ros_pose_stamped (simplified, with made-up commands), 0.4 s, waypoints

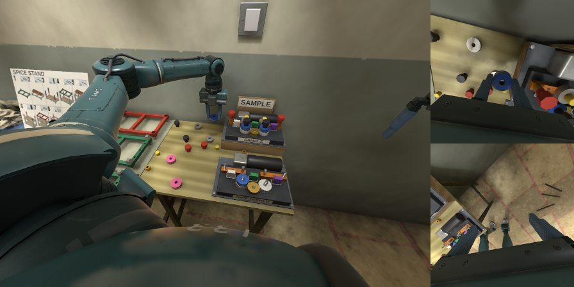R 546 -194 263, 0 0 -100, 0 -100 0, 110. L 547 376 116, 0 0 -100, 43 -90 0, 40. Base. Camera 96 48 479, 59 42 -69, 58 -81 0
right_pose: {position: {x: 0.5464, y: -0.1942, z: 0.2629}, orientation: {x: 1.000, y: 0.000, z: 0.001, w: 0.000}}
right_gripper: {position: 0.1100}
left_pose: {position: {x: 0.5471, y: 0.3762, z: 0.1158}, orientation: {x: -0.975, y: -0.220, z: -0.003, w: 0.001}}
left_gripper: {position: 0.0399}
base: {forward: 0.0000, left: 0.0000, turn_left: 0.000}

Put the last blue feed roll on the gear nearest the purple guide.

right_pose: {position: {x: 0.5464, y: -0.1944, z: 0.2629}, orientation: {x: 1.000, y: 0.000, z: 0.001, w: 0.000}}
left_pose: {position: {x: 0.5034, y: 0.2818, z: 0.1787}, orientation: {x: -0.975, y: -0.220, z: -0.001, w: 0.000}}
left_gripper: {position: 0.0363}
